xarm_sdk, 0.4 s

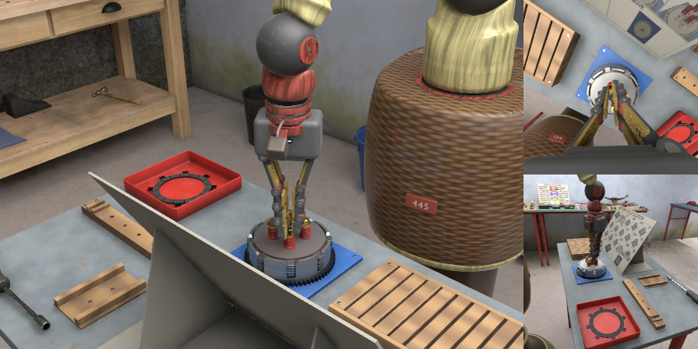R 493 -100 96, 0 0 -100, 42 -91 0, 6. Camera 1154 331 620, -71 -51 -49, -57 82 -3
arm.set_servo_cartesian([492.8, -99.5, 95.8, -180.0, 0.1, 24.9])
arm.set_gripper_position(39)

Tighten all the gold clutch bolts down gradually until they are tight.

arm.set_servo_cartesian([492.4, -99.7, 96.3, -180.0, 0.2, 24.7])
arm.set_gripper_position(105)
